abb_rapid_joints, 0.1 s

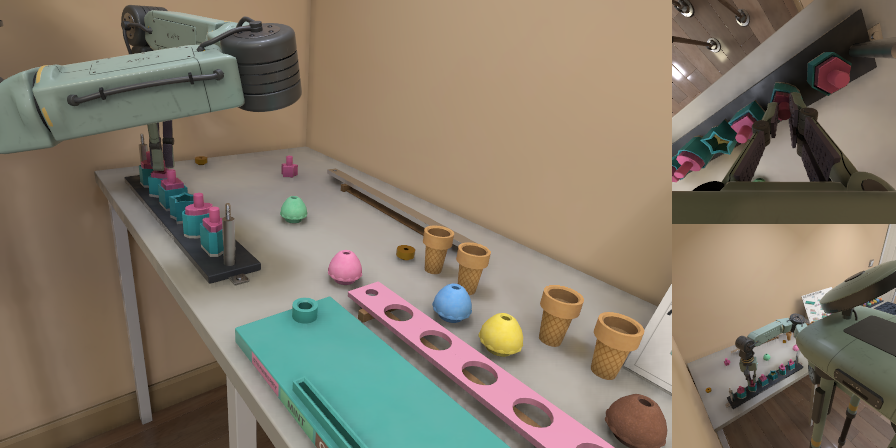R joints 26 100 -79 127 -75 93 -44, 515 233 87, -1 -1 -100, 56 83 -1, 13. Torso joints 618. Base. Camera 265 -695 370, 55 73 -41, 81 -58 6
MoveAbsJ [25.9,99.7,-78.5,126.8,-74.9,93.5,-43.9], vmax, fine, tool0;
g_MoveTo 13.3;
Set_torso [617.9];
Set_base [0.0,0.0,0.0];

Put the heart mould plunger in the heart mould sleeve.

g_MoveTo 24.5;
Set_base [0.0,-0.2,0.0];
